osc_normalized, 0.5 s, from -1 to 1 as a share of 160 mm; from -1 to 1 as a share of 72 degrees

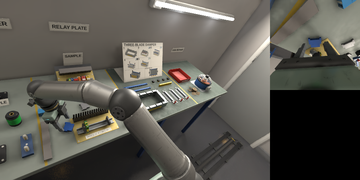R 546 302 44, -17 -31 -94, 84 -55 3, 65. Camera 95 368 696, 54 -55 -64, -51 -82 26

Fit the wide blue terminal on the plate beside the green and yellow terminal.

[-0.003, -0.016, -0.068, 0.000, 0.000, 0.000, -0.18]
